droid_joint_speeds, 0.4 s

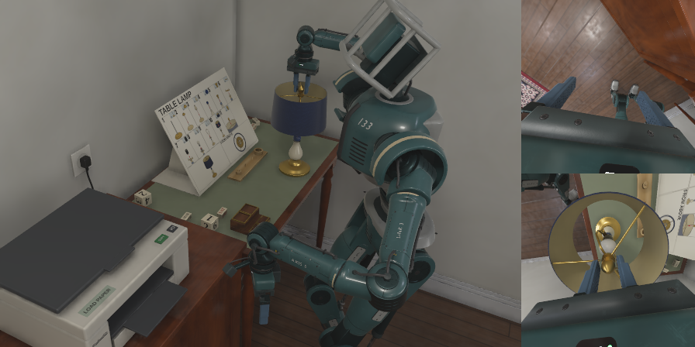R joints 81 130 -72 113 100 -97 -76, 151 -577 1077, 0 0 -100, 88 -48 0, 31. L joints 43 58 -53 107 66 -92 41, 418 302 880, 0 1 -100, 0 -100 -1, 110. Torso joints 433. Base. Camera 586 1262 1885, -13 -83 -54, -99 13 4

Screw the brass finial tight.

[0.17, -0.04, -0.07, -0.01, -0.08, -0.12, -2.03, 0.72, 0.00, 0.00, 0.00, -0.01, -0.01, 0.01, 0.00, 0.00, 0.003, 0.000, 0.000, 0.000]
